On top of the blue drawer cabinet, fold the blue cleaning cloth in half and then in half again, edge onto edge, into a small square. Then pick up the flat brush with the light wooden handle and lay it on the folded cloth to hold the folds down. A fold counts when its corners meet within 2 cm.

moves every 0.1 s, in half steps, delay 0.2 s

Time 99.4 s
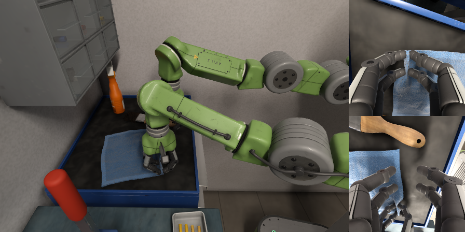C538 R492612380493600501599507510035t518474646i518525646m482525646r482475646e574560375 L488623342500600500402500480001t518510645i518492644m482492644r482509644e557571308

L536498478500514500500
L532500480500512500500r500481491
L525500485500508498500
L513500493500504498500
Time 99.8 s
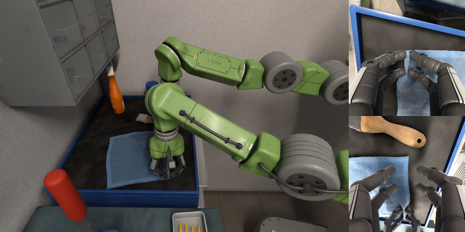C538 R492611380493600501599507510035t518474646i518525646m482525646r482475646e574561375 L494623338499600500401499487001t519510645i518492644m482492644r482509644e563579305

hold
hold
hold
R501516494
R497532490
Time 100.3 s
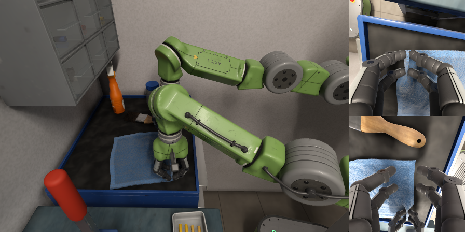C538 R492611380493600501599507510035t518474646i518525646m482525646r482475646e574561375 L495623337500600500401500489001t519510645i518492644m482492644r482509644e563579305

R497538492
R499534494500500500500
R502532496
R502524498
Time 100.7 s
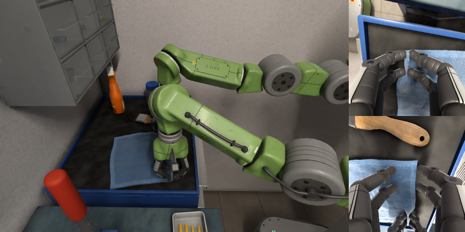C538 R491618379493600501599507510035t518474646i518525646m482525646r482475646e573564374 L495623337500600500401500489001t519510645i518492644m482492644r482509644e563579305

R504514500
hold
hold
hold
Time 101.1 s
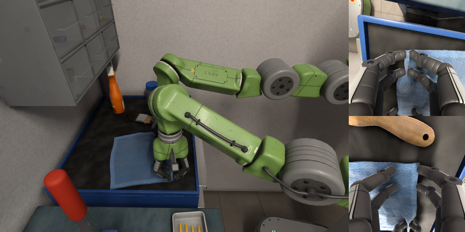C538 R491623378493600501599507510035t518474646i518525646m482525646r482475646e573566374 L495623337500600500401500489001t519510645i518492644m482492644r482509644e563579305

hold
R504502500
R504504500
R504506500
R502504500
R500504498t500507498i500491498m500491498r500510498
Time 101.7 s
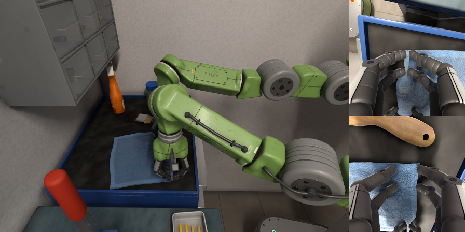C538 R491623378493600501599507510035t518474646i518525646m482525646r482475646e573566374 L495623337500600500401500489001t519510645i518492644m482492644r482509644e563579305

R498504498t500513496i500481494m500481494r500519494
R496504498t500517494i500476491m500476491r500524491
R496502500t500514496i500481493m500481493r500519493
R496498498t500510497i500488496m500486495r500514495
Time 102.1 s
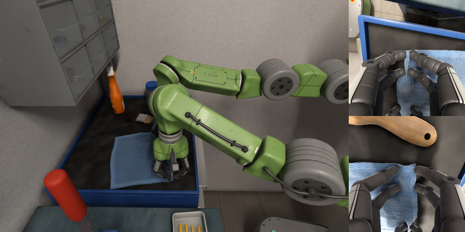C538 R490624378493600501599507510012t518484644i518512643m482513643r482487643e572565374 L495623337500600500401500489001t519510645i518492644m482492644r482509644e563579305

R496500498t500510497r500514495
R498504498t500511496i500488496m500485494r500515494
R498506498m500484494r500516494
R498506500t500511496i500487495r500516493
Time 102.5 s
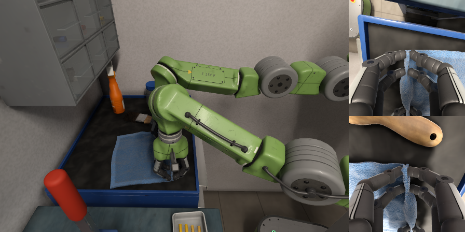C538 R489624378493600501599507510003t518488644i518507641m482510643r482491643e570563374 L495623337500600500401500489001t519510645i518492644m482492644r482509644e563579305

R498508500i500486495m500483493
R498508500t500512495r500517492
R500508498m500482492
Ri500485494
